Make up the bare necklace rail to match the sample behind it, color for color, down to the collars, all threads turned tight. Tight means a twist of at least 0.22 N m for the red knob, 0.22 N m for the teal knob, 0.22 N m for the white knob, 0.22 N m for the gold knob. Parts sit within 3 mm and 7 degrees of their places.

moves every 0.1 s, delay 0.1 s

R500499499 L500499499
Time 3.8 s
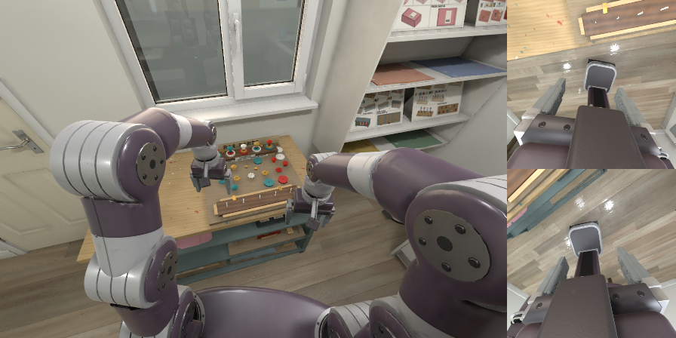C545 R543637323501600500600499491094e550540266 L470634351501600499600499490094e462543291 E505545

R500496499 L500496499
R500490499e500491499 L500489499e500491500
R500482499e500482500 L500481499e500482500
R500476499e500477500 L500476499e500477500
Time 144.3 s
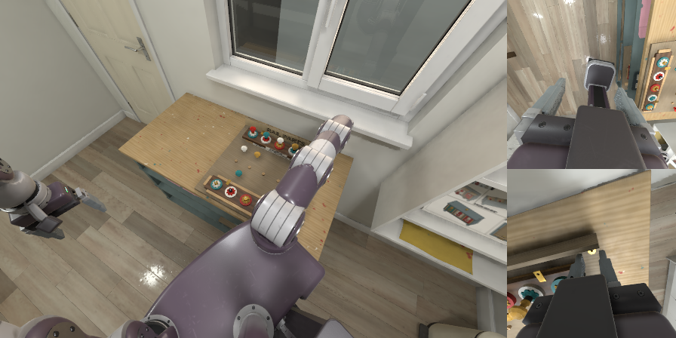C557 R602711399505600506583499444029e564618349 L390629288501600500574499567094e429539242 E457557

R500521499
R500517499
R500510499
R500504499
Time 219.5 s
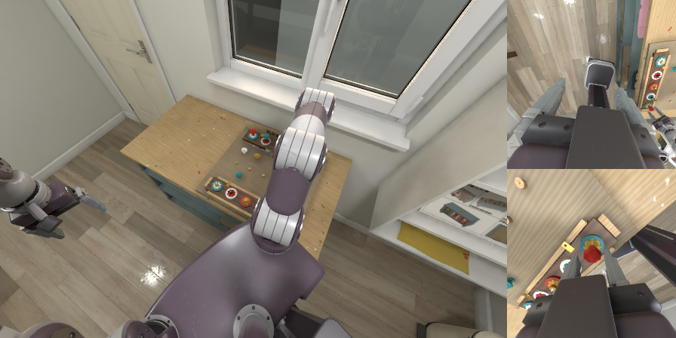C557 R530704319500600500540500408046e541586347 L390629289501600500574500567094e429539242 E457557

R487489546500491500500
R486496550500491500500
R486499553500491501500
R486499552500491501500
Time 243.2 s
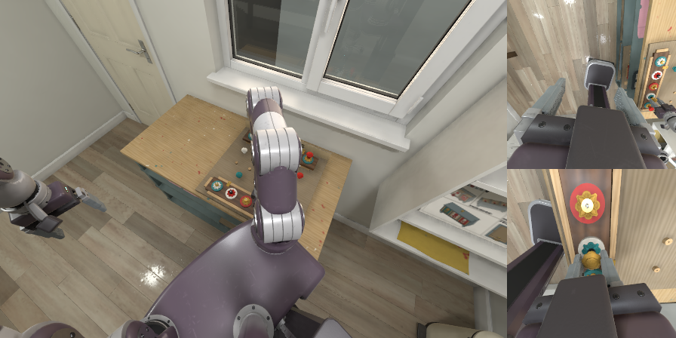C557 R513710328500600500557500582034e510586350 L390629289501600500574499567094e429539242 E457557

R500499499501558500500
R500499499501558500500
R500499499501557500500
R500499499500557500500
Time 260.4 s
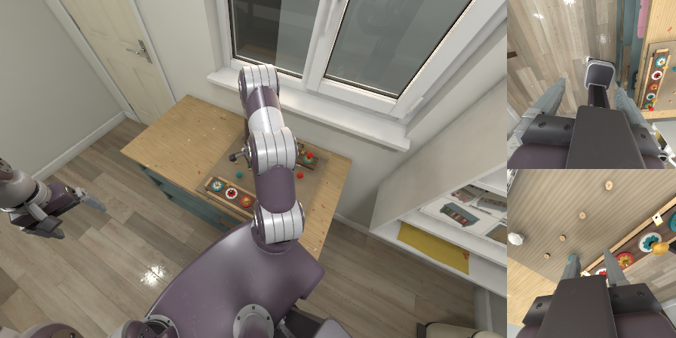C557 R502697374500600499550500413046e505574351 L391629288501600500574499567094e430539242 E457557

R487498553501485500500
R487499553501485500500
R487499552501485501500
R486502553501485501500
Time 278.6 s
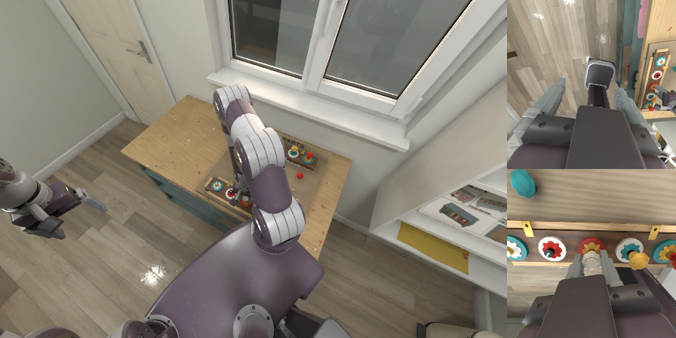C557 R495710339500600500587500451034e490584348 L391630288501600500574500567094e430540242 E457557

R500499498500557501500
R500499499500557501500
R500499499501557500500
R500499499501558500500
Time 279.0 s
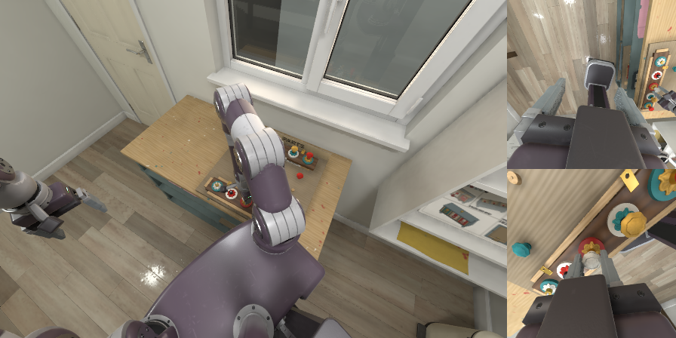C557 R495710339500600500523500403034e490584349 L391630288501600500574499567094e430540242 E457557

R500499499501558500500
R500499499501557500500
R500499499501558500500
R500499499501554500500
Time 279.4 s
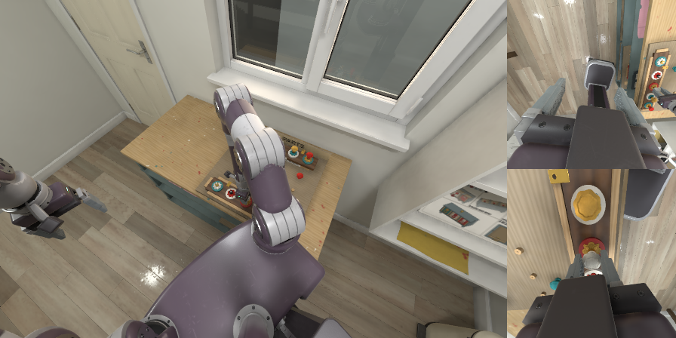C557 R495710339500600500443500418034e490584348 L391630288501600500574499567094e430540242 E457557

R500499499501534500500
R500499499500513500500
hold
hold
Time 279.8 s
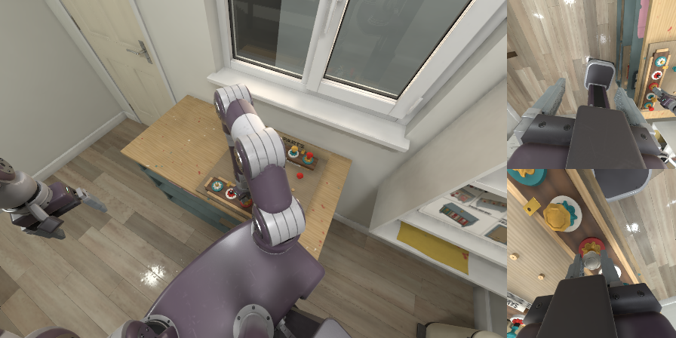C557 R495710339500600500421500439034e490584348 L391630288501600500574499567094e430540242 E457557

R500499499500476500510
R500499499500453500500
R500499499500443500500
R500499499500444500500
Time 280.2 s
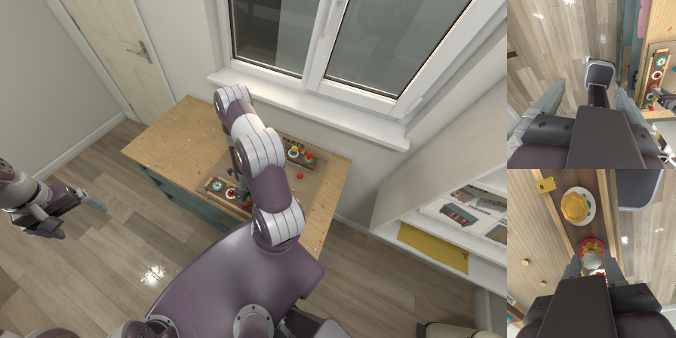C557 R495710339500600500463500407044e490584348 L391630288501600500574499567094e430540242 E457557

R500499499500443500500e498501503 Le500501500
R500499500500443500500
R501500499500443500500
R501500499500443500500
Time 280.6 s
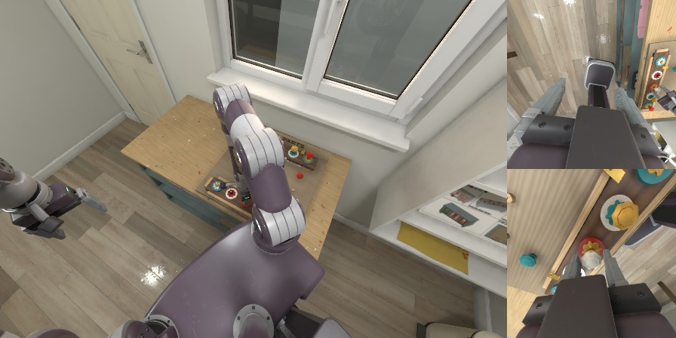C557 R495711339500600500543500410044e490584349 L391630288501600500574499567094e430540242 E457557

R501499499500442500500
R500499499500442500500
R500499499500443500500
R500499499500443500500
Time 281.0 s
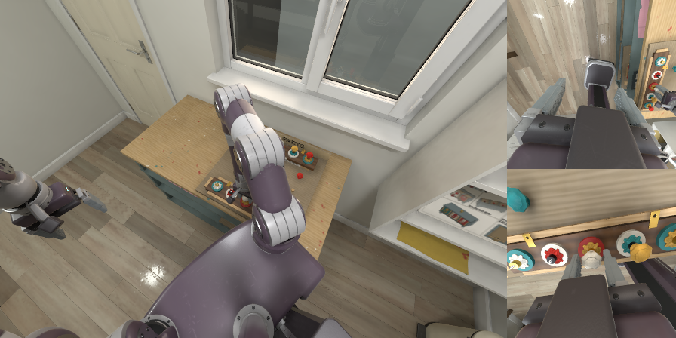C557 R495711339500600500596500472044e490584349 L391630288501600500574499567094e430540242 E457557

R500499500500442499500
R500499500500442499500
R501499499500443500500
R501499499500442500500
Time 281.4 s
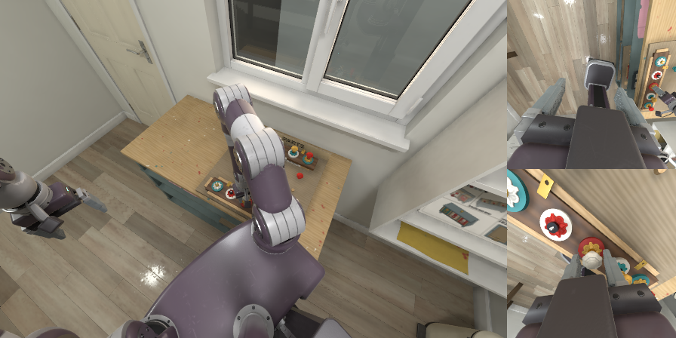C557 R495710339500600500585500553044e490584349 L391630288501600500574499567094e430540242 E457557

R501499499500443500500
R500500499500443499500
R500500499500443499500
R500499498500442500500
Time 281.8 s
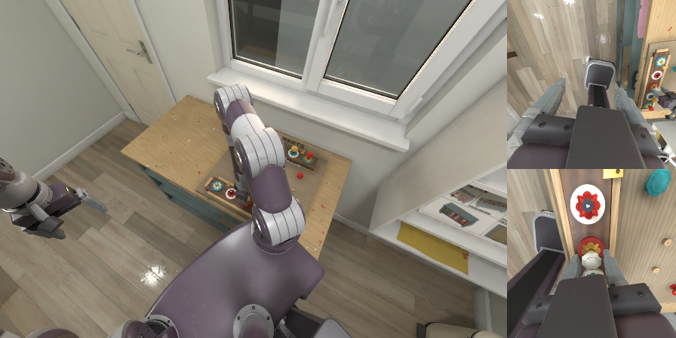C557 R495711339500600500528500596044e490584348 L391630288501600500574499567094e430540242 E457557

R500499499500443500500
R501499499500443500500
R501499499500442500500
R500499499500450500486
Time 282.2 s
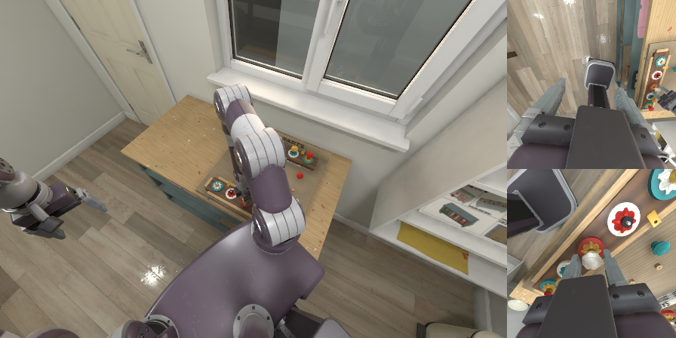C557 R495710339500600500439500580044e491584348 L391630288501600500574499567094e430540242 E457557

R500500499500488500500
R500499499501531500500
R501499499501554500500
R501499499500558500500
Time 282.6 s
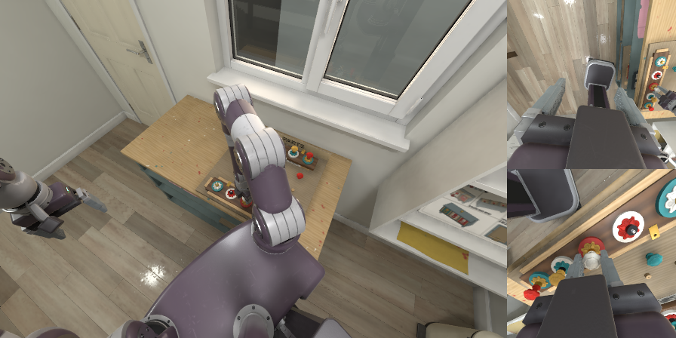C557 R495711339500600500458500591034e490584348 L391630288501600500574499567094e430540242 E457557

R501499499500558500494
R501499499500558500500
R501499499500557500500
R501499499500557500500
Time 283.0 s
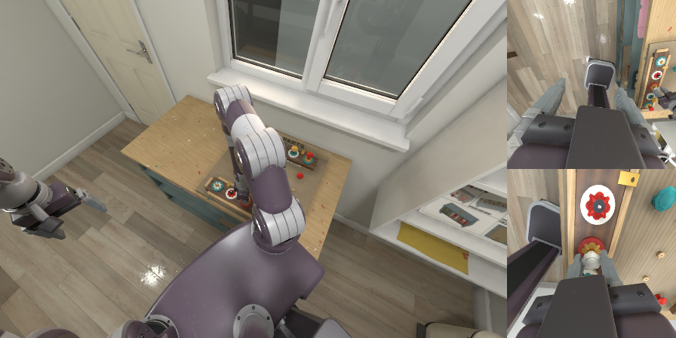C557 R495711339500600500539500592034e491584348 L391630288501600500574499567094e430540242 E457557

R501499499500558500500
R501499499500557500500
R500499498501558500500
R500499498501558500500
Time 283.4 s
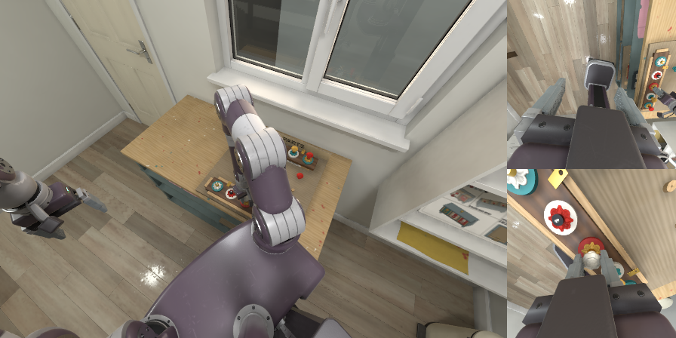C557 R495711339500600500591500542034e491584348 L391630288501600500574499567094e430540242 E457557

R500500498500558500500
R500500498500558500500
R500499498500557500500
R500499498500557500500
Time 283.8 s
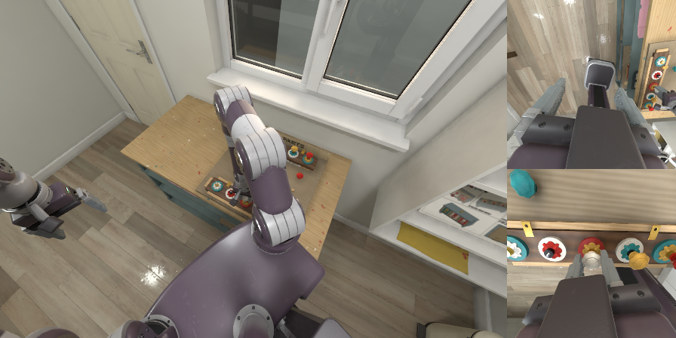C557 R495711339500600500587500451034e490584347 L391630288501600500574499567094e430540242 E457557

R500499498500557501500
R500499498500558501500
R500499499501558500500
R500499499501557500500
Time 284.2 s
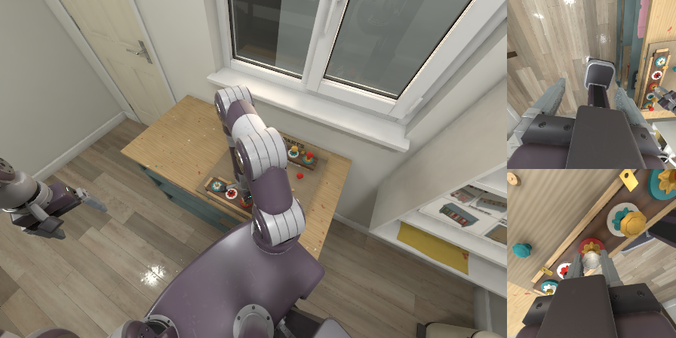C557 R495711339500600500532500405034e491584347 L391630288501600500574499567094e430540242 E457557

R500499499501557500500
R500499499501558500500
R500499499501557500500
R500499499501553500500
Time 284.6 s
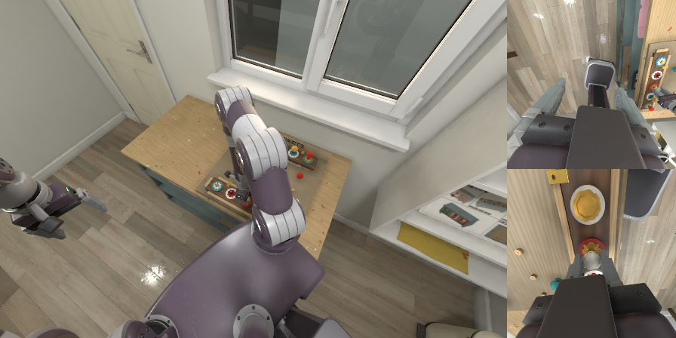C557 R495711339500600500452500412034e491584346 L391630288501600500574499567094e430540242 E457557

R500499499501535500500
hold
hold
hold
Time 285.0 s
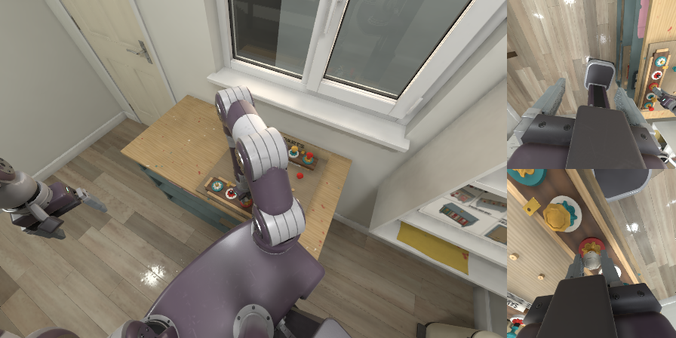C557 R495711339500600500421500439034e491584346 L391630288501600500574499567094e430540242 E457557

R500499499500477499510
R500499499500454499509
R500499499500443500500
R500500499500442500500
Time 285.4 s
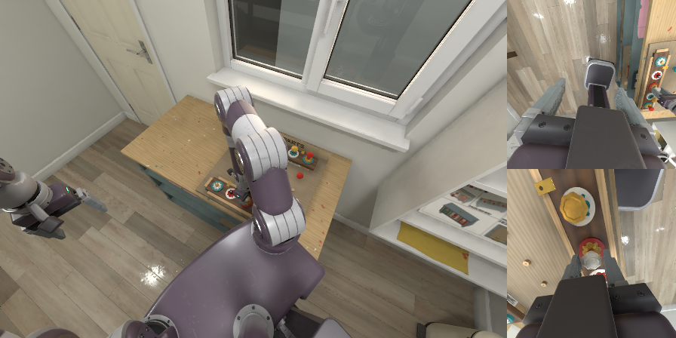C557 R495711339500600500462500408043e491584346 L391630288501600500574499567094e430540242 E457557

R500500500500442500500
R500499500500442500500
R501499499500442500500
R501499499500443500500
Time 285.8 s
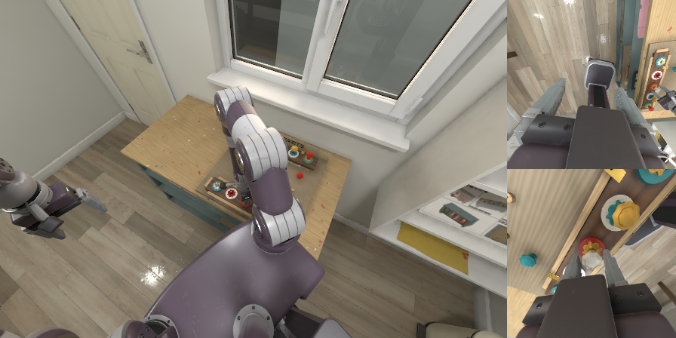C557 R495711339500600500544500410043e491584346 L391630288501600500574499567094e430540242 E457557

R501499499500443500500
R500499499500442500500
R500499499500443500500
R500499499500443500500
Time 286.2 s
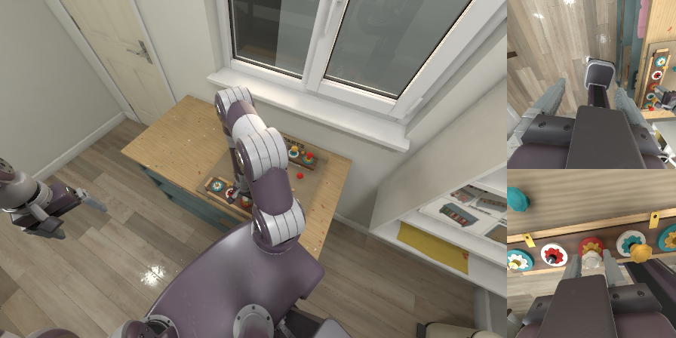C557 R495711339500600500596500473043e491584346 L391630288501600500574499567094e430540242 E457557

R501499499500443499500
R501500499500443499500
R500500499500444500500
R500499499500443500500
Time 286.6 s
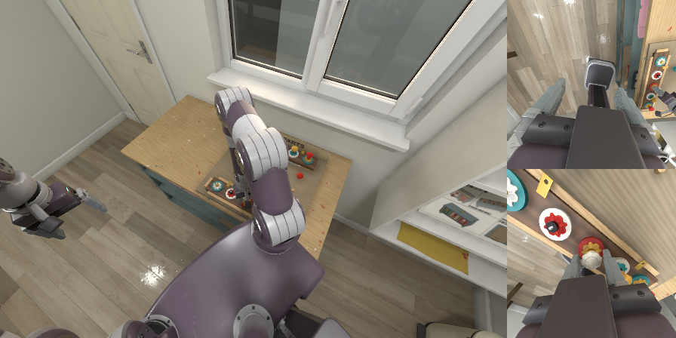C557 R495711339500600500585500553043e491584346 L391630288501600500574499567094e430540242 E457557

R500499499500443499500
R500499499500442499500
R500499499500443500500
R501499500500443500500
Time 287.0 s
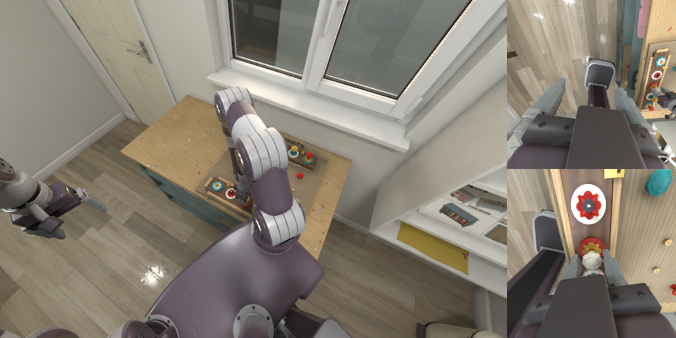C557 R495711339500600500528500596043e491584346 L391630288501600500574499567094e430540242 E457557

R501499500500442500500
R500499499500443500500
R500499499500443500500
R500500499500450500487
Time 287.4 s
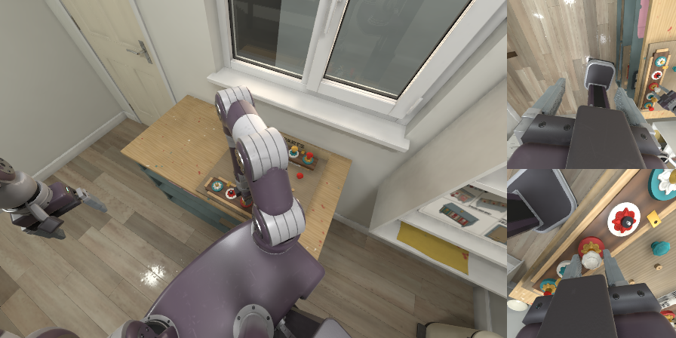C557 R495711339500600500439500580043e491584346 L391630288501600500574499567094e430540242 E457557

R501500499500489500500
R500499499501531500500
R500499499501553500500
R500499499500559500494
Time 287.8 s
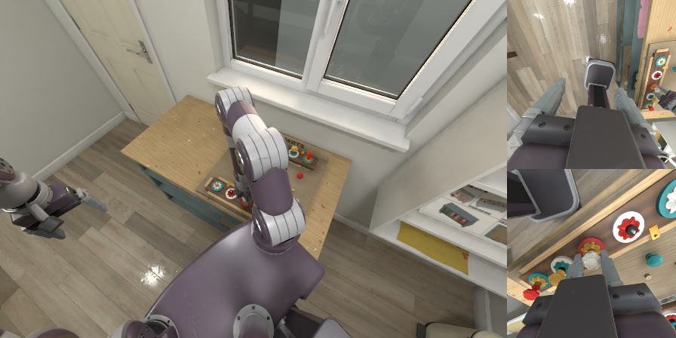C557 R495711339500600500457500590034e491584346 L391630288501600500574499567094e430540242 E457557

R501500499500559500500
R501500499500557500500
R501499499500558500500
R501499499500558500500
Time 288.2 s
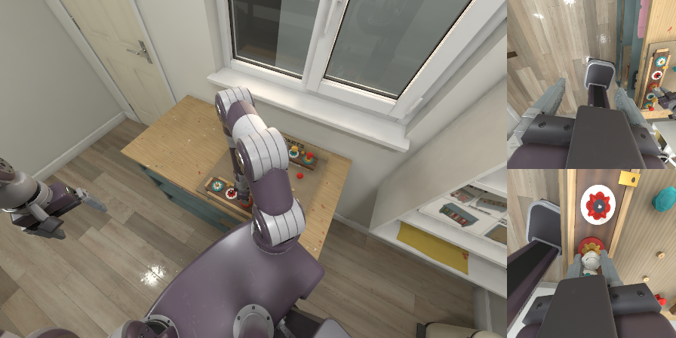C557 R495711339500600500530500596034e492584346 L391630288501600500574499567094e430540242 E457557

R501499499500557500500e498501503 Le500501500
R500500499500558500500
R500499499501557500500
R500499499501558500500
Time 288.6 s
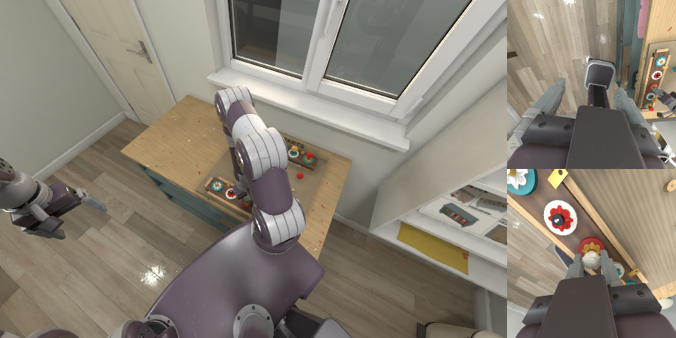C557 R495711339500600500595500532034e491584346 L391630288501600500574499567094e430540242 E457557

R500499499500557500500
R500500498500557500500
R500499499500557500500
R500499499500558500500
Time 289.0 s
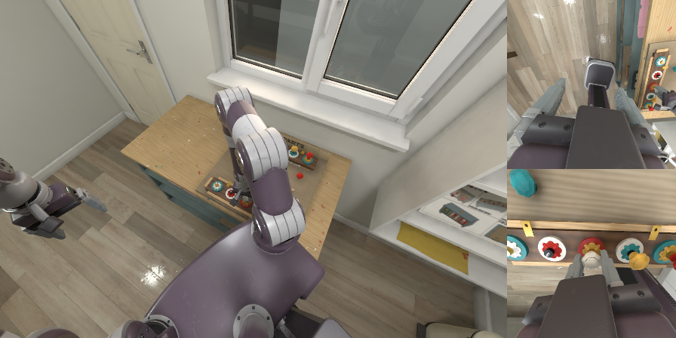C557 R495711339500600500587500451034e491584346 L391630288501600500574499567094e430540242 E457557

R500499499500557500500
R500499499500557500500
R500499499501557500500
R500499499501557500500
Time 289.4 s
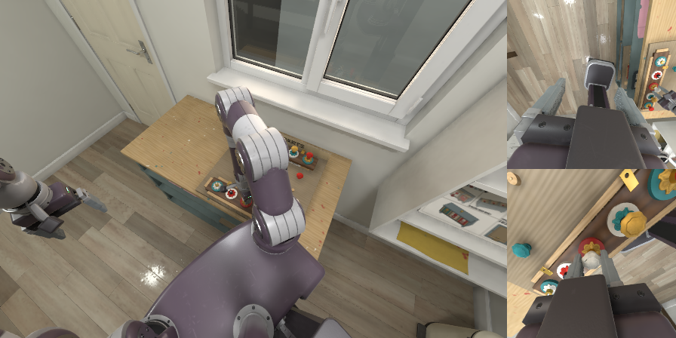C557 R495711339500600500523500403034e491584346 L391630288501600500574499567094e430540242 E457557

R500499499501558500500
R500499499501558500500e498501503 Le500501500
R500499499501558500500
R500499499501553500500
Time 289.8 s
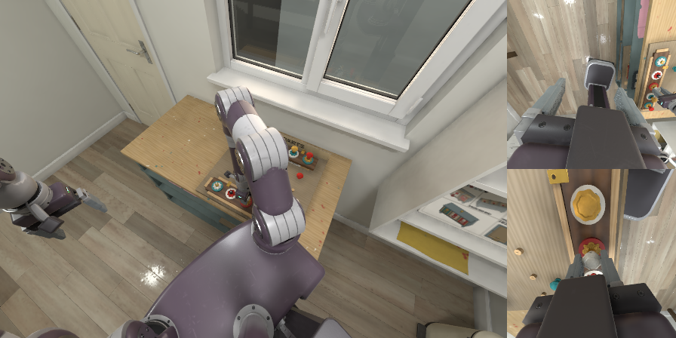C557 R495711339500600500443500418034e491584346 L391630288501600500574499567094e430540242 E457557

R500499499501534500500
hold
hold
hold
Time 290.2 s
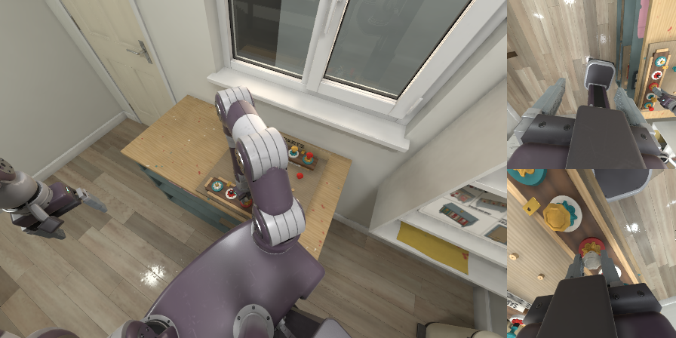C557 R495711339500600500421500439034e491584346 L391630288501600500574499567094e430540242 E457557

R500499499500477500510
R500499499500454500509
R500499499500443500500
R500500499500442500500
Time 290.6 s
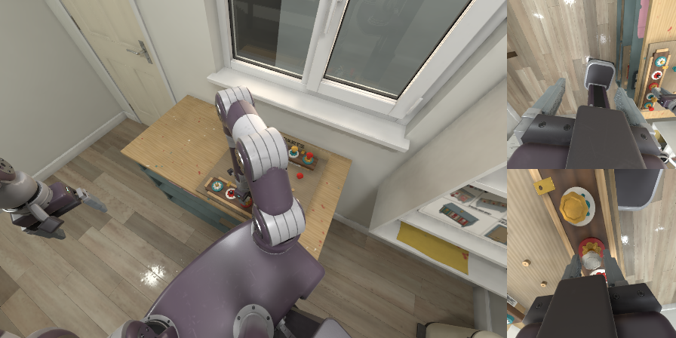C557 R495711339500600500463500407043e491584346 L391630288501600500574499567094e430540242 E457557

R500500499500443500500
R501499499500442500500
R501499500501442500500
R501499499500443500500
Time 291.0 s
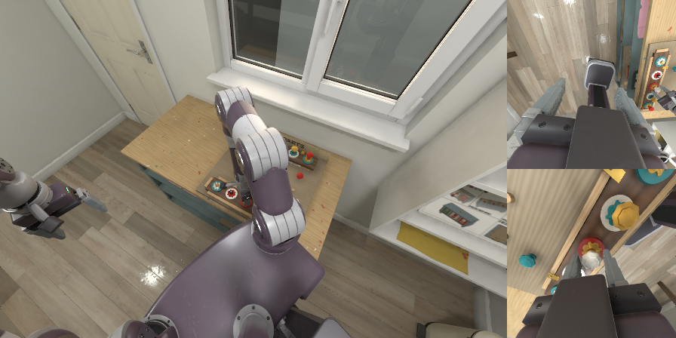C557 R495711339500600500544500410043e491584346 L391630288501600500574499567094e430540242 E457557

R500499499500443500500
R500499499500443500500
R500500499500443500500
R500500499500442499500
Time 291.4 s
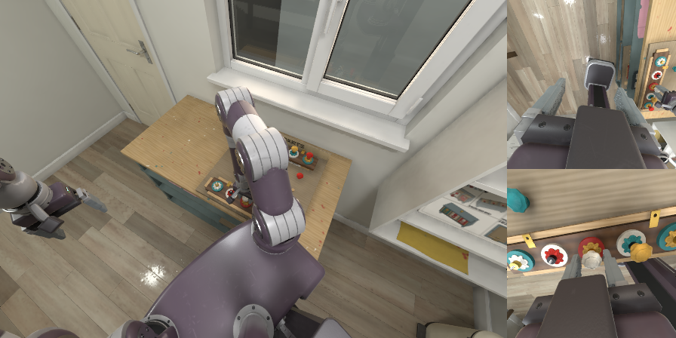C557 R495711339500600500596500471043e491584346 L391630288501600500574499567094e430540242 E457557

R501499499500442499500
R501499499500443500500
R500499500500443500500
R500499499500442500500
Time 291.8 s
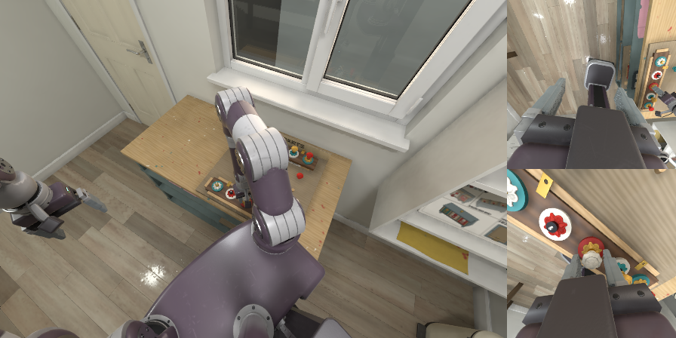C557 R495711339500600500585500552043e491584346 L391630288501600500574499567094e430540242 E457557

R500499499500442500500
R501499499500443499500
R500499500500443499500
R500499499500443500500
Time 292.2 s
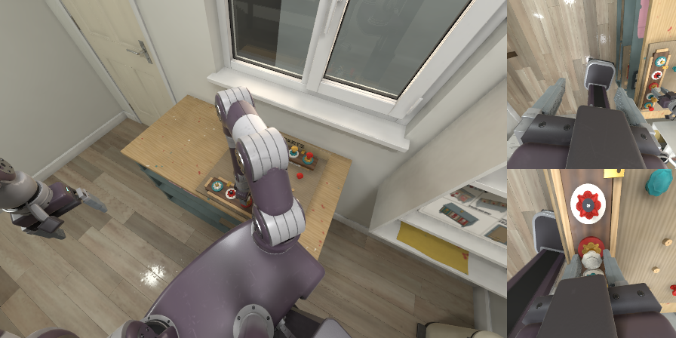C557 R495711339500600500518500598043e491584346 L391630288501600500574499567094e430540242 E457557

R500500499500443500500
R501500499500442500500
R501499499500442500500
R501499499500451500486
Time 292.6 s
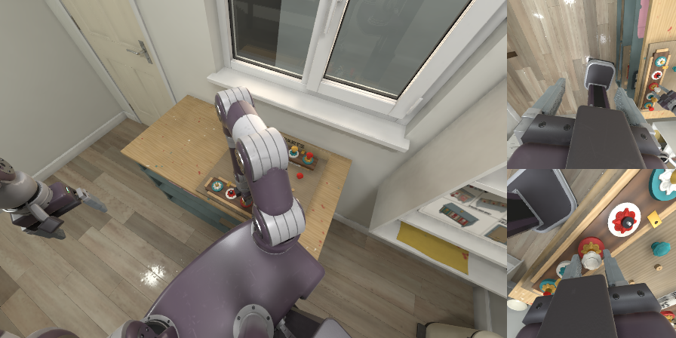C557 R495711339500600500439500579043e492584346 L391630288501600500574499567094e430540242 E457557

R500499499500489500500
R500499499500531500500
R500499499501553500500
R500499499501558500500e498501503 Le500501500
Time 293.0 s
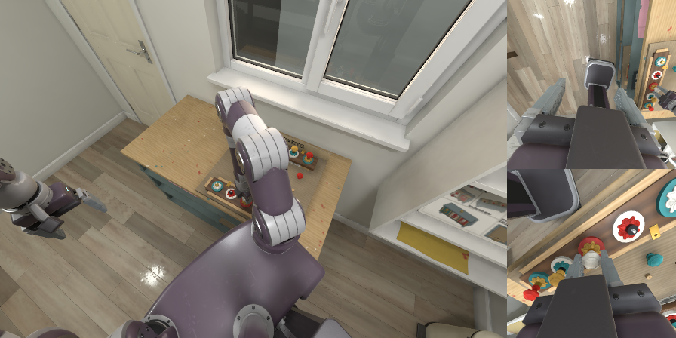C557 R495711339500600500448500586034e491584346 L391630288501600500574499567094e430540242 E457557

R500499499500558500494
R500499499500558500500
R500499499500557500500
R500499499500558500500
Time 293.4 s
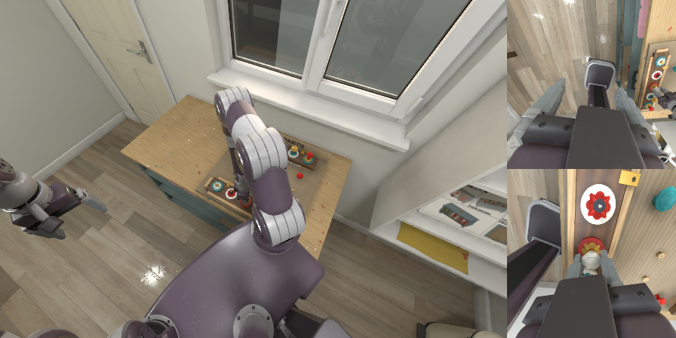C557 R495711339500600500539500592034e491584346 L391630288501600500574499567094e430540242 E457557

R500499499500559500500
R500499499501558500500
R500499499501558500500
R500499499501558500500
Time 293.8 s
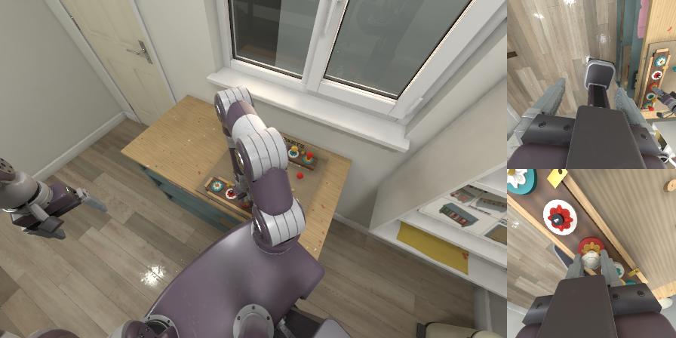C557 R495711339500600500595500532034e491584346 L391630288501600500574499567094e430540242 E457557

R500499499501557500500
R500499499500557500500
R500499499500557500500e499501503 Le500501500
R500499499500557500500
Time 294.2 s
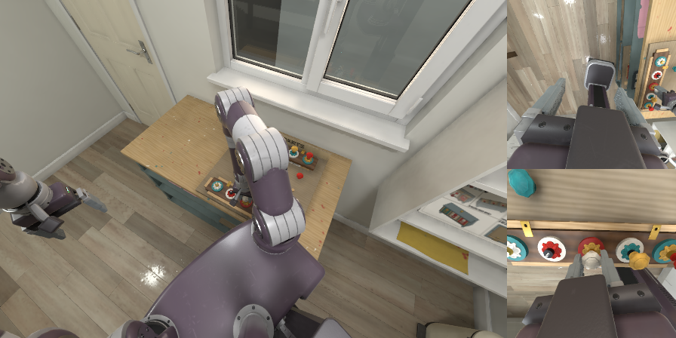C557 R495711339500600500588500452034e491584346 L391630288501600500574499567094e430540242 E457557

R500499499501558500500
R500499499501558500500
R500499499501557500500
R500499499501557501500
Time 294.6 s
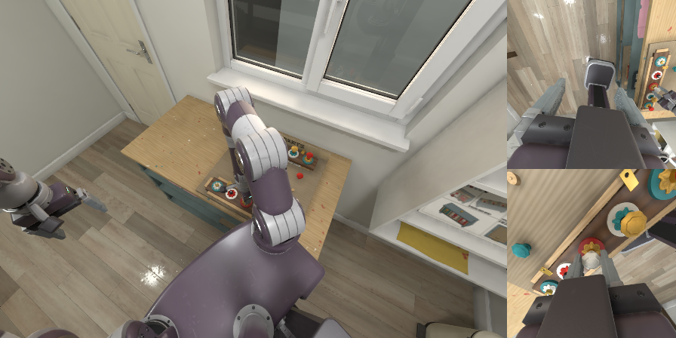C557 R495711339500600500523500403034e491584346 L391630288501600500574499567094e430540242 E457557

R500499499501558500500
R500499499501557500500
R500499499500558500500
R501499499500555500500
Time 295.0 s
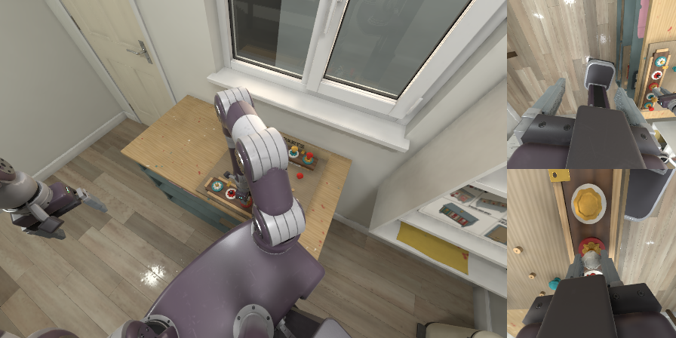C557 R495711339500600500444500417034e491584346 L391630288501600500574499567094e430540242 E457557

R501499499500536500500
hold
R500499499501504500500
hold
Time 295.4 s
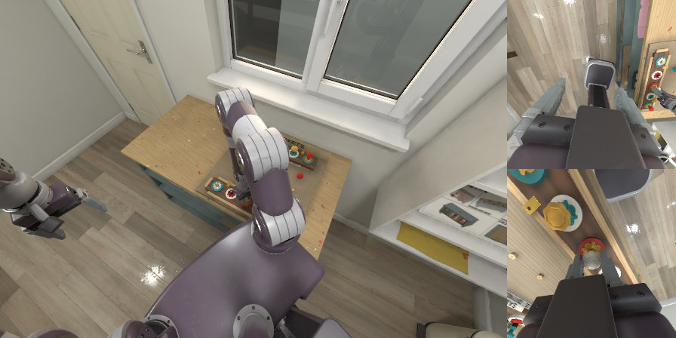C557 R495711339500600500421500439034e491584345 L391630288501600500574499567094e430540242 E457557

hold
R500499499500477500510
R500499499500454500509
R501499499500443500500
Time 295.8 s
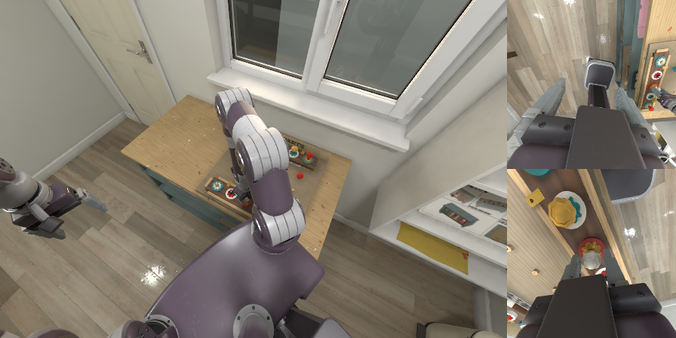C557 R495711339500600500444500417043e491584345 L391630288501600500574499567094e430540242 E457557

R501499499500442500500
R500500499500443500500
R500500499500443500500e498501503 Le500501500
R500499499500443500500
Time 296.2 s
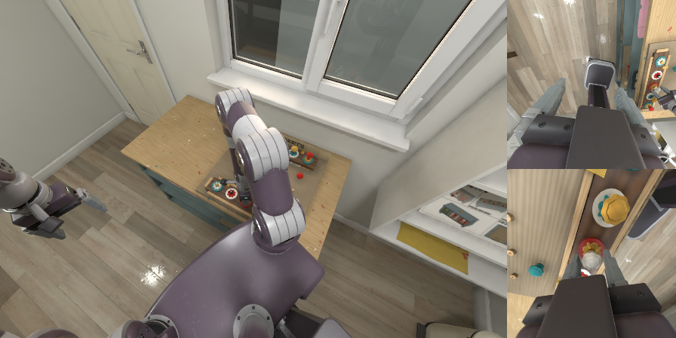C557 R495711339500600500525500403043e491584346 L391630288501600500574499567094e430540242 E457557

R500499499500443500500
R501499499500443499500
R501499499500443499500
R500499499500443500500
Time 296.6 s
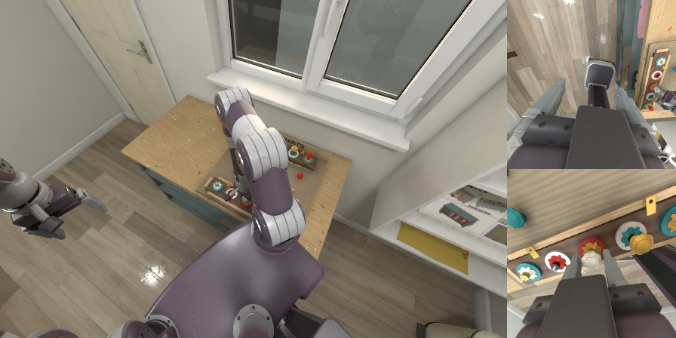C557 R495711339500600500588500452043e491584346 L391630288501600500574499567094e430540242 E457557

R500500499500450500486
R501500499500489500500
R500499500500531500500
R500499500500554500500
